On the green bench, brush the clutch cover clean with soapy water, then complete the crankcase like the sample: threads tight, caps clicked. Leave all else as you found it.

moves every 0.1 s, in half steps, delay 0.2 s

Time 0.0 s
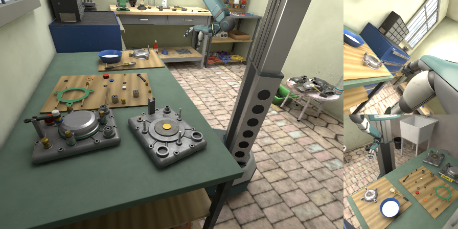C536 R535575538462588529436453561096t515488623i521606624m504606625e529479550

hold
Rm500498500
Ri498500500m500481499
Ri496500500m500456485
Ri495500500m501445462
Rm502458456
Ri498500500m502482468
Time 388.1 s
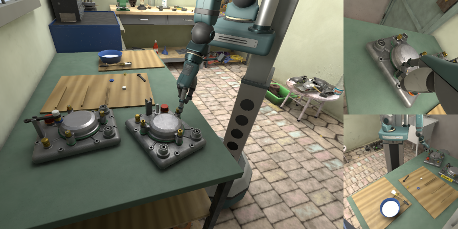C536 R519592398510599513440516422000t533578595i530608622m505540564e539449430

R487500519500506500500i497500500
R496500522500506500500
R502500529i498497501
R504500529499504502500i500496501
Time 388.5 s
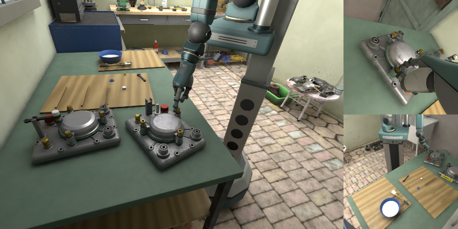C536 R516592400510599512437516424000t533578595i528614620m505540564e538449431

R504500518
R502500507i501499501
hold
Ri501500500
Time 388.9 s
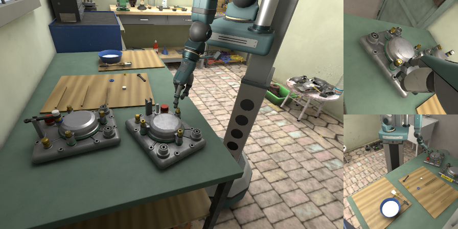C536 R517592404510599511435515426000t533578595i528610621m505540564e537449433

R502498501
R512498496500498500500
R520500492500494500500
R520500490500492500500
R517500487
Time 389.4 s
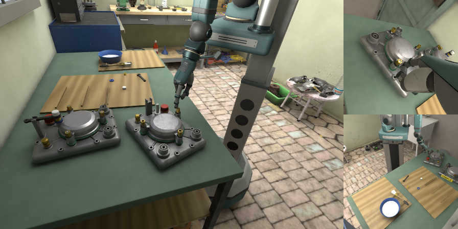C536 R518592404510599511435515425000t533578595i529610621m505540564e537449432

R513500481500494500500
R506500479i502501500
R495500479
R488500481i501503499
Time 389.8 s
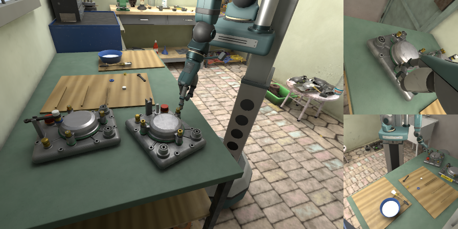C536 R521592402509599512439515423000t533578595i528608622m505540564e539449431

R485500488
R482500496500502500500i499502499
R482500504500504500500i498502500
R483500511500506500500i498500500
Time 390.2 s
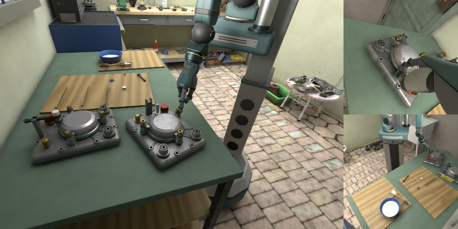C536 R519592398509599512439515422000t533578595i531610621m505540564e539449430

R489500517500506500500i498499501
R496500522i498497501
R505500523500502500500
R512500519
